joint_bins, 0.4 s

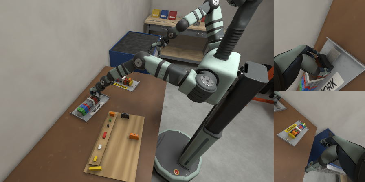R joints 150 19 54 123 55 -4 8, 459 -88 278, 0 0 -100, 100 0 0, 81, tips 13 -10 103, 18 89 104, 3 89 105, -11 90 102. L joints 103 3 -13 61 1 -6 2, 672 342 35, -3 20 -98, -99 -15 0, 33, tips 13 -7 105, 13 -67 105, 6 -38 53, -8 -36 47. Torso joints 780. Base. Camera 72 726 718, 40 -62 -68, -82 -58 5

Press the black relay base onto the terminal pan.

129 128 128 129 128 128 128 255 128 128 128 128 128 128 128 128 128 128 128 128 131 128 128 131 128 128 127 109 127 144 129 127 113 130 128 128 128 128 128 128 128 128 128 128
